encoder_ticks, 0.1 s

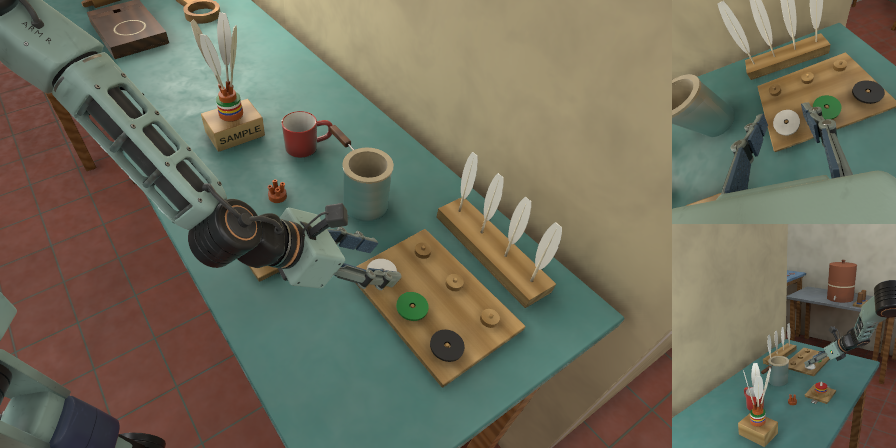R joints -83 75 -51 117 -15 -44 -113, 531 355 63, 67 38 -64, 50 -87 1, 63. Torso joints 426. Base. Camera 504 -118 693, -5 65 -75, 100 7 0
1102,2900,1470,3377,1880,1547,760,63,426,0,0,2048

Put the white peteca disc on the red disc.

1106,2911,1473,3366,1886,1548,760,63,426,0,0,2048
